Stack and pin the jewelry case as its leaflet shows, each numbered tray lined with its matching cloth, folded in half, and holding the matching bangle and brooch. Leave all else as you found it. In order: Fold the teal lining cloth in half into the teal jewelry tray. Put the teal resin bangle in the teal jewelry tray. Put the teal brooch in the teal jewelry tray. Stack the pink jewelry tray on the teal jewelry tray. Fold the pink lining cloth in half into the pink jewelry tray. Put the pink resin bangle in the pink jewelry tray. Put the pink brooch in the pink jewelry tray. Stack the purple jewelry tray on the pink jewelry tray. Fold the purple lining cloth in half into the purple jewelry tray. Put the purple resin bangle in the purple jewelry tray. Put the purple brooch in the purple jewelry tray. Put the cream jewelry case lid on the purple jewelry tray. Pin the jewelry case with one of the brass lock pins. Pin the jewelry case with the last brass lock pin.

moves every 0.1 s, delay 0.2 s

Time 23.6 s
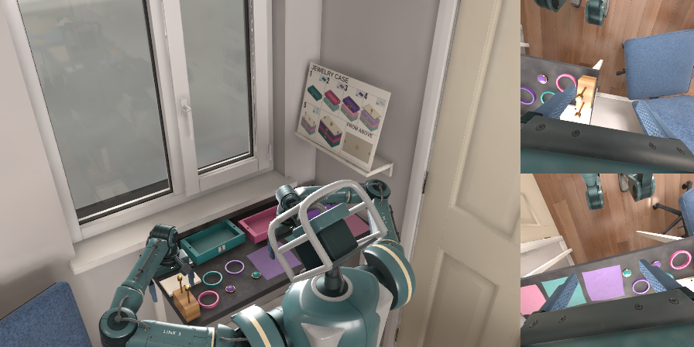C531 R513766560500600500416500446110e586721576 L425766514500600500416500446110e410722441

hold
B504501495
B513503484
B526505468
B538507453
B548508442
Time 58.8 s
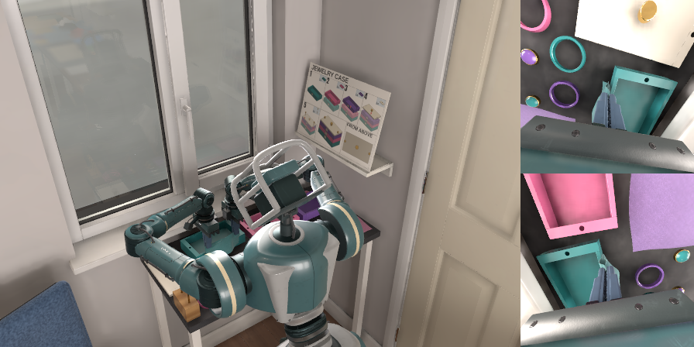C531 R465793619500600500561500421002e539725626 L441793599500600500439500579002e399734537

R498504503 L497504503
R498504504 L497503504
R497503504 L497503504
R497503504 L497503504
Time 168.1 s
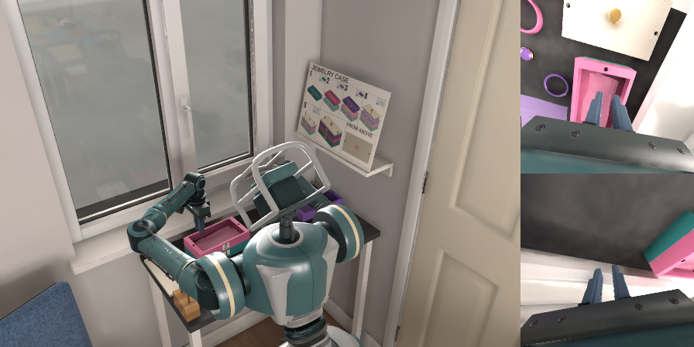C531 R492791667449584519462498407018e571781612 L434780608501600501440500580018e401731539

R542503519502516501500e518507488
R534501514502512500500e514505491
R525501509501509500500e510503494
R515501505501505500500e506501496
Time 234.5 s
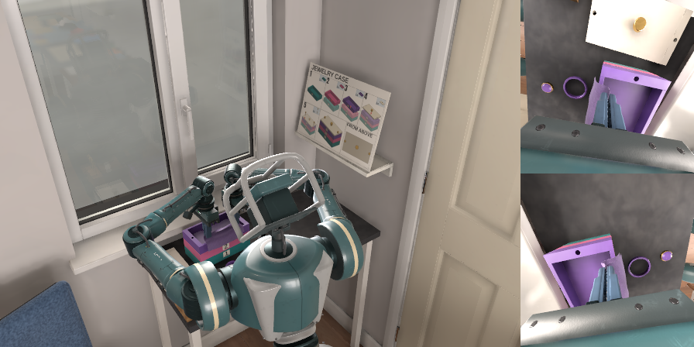C531 R466779617500600500561500421002e541729606 L442779597500600500439500579003e398735537

R496502504 L497502504
R497502504 L497502504
R497502504 L497502504e502497502
R497503504 L497503504
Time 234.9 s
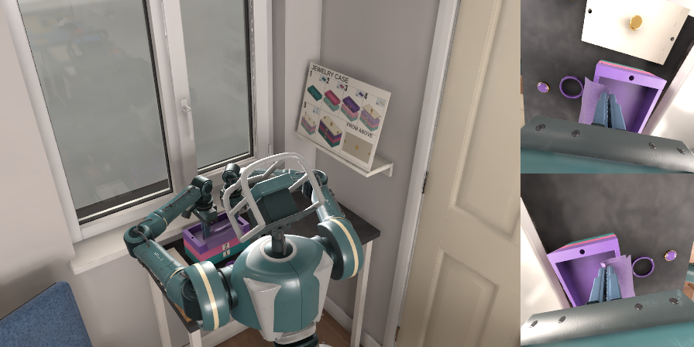C531 R464780619500600500561500421002e539729606 L441779599500600500439500579003e399735537

R497503504 L497503504
R497503504 L497503504
R497504503 L497504503
R498504503 L498504503
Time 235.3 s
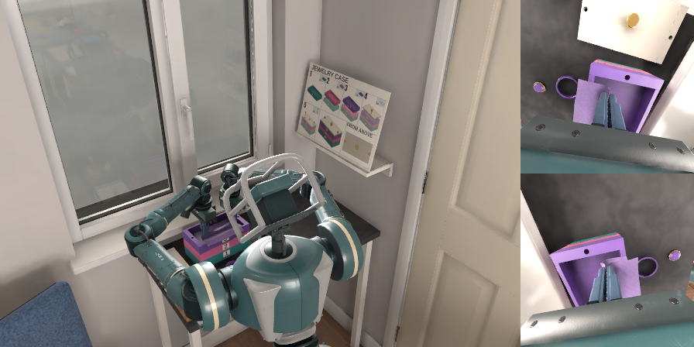C531 R463781620500600500561500421002e537730606 L439781601500600500439500579003e399735538

R498504504 L498504504
R497504504 L497504504
R497504503 L497504503
R497503503 L497503503
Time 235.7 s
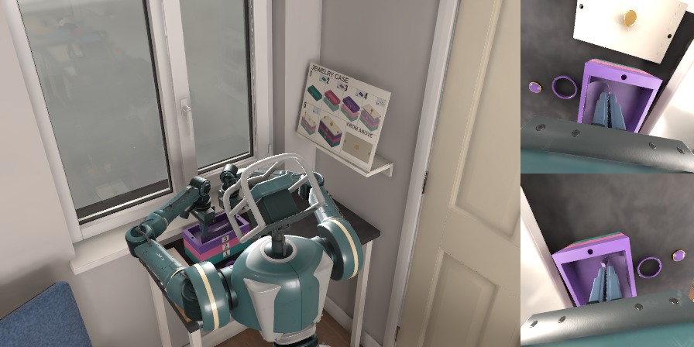C531 R462783622500600500561500421002e536731605 L438782603500600500439500579003e400736538

R497503504 L497503504
R497503504 L497503504
R497503504 L497503504
R497503504 L497502504
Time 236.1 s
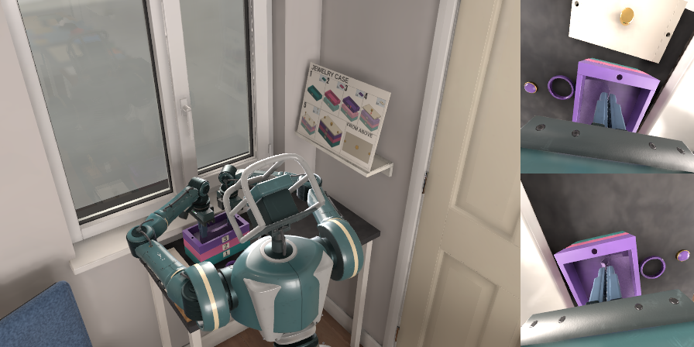C531 R461784623500600500561500421002e534732605 L437784604500600500439500579003e400736539

R497503504 L497502504
R497502504 L497503504
R497502504 L497503504
R497503504 L497503504
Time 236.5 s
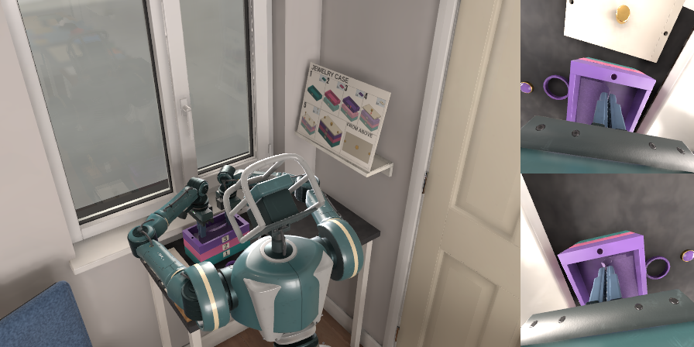C531 R459785625500600500561500421002e532733605 L436785606500600500439500579003e401737539

R497503504 L497502504
R496502504 L497502504
R496502504 L496502504
R497502505 L496502504
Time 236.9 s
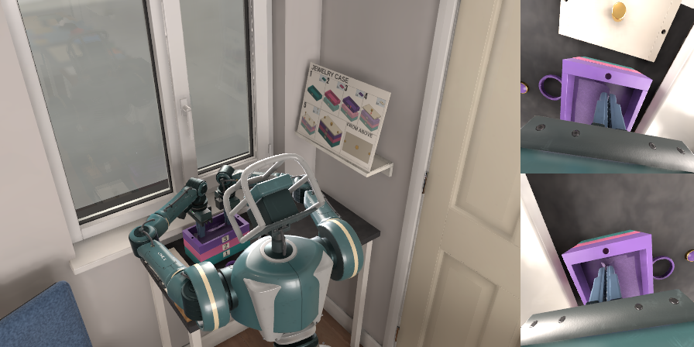C531 R458786627500600501561500421002e530733604 L434786608500600500439500579003e402737540

R497501505 L497501505
R497501504 L497501505
R497502504 L497501504
R497501504 L497501503
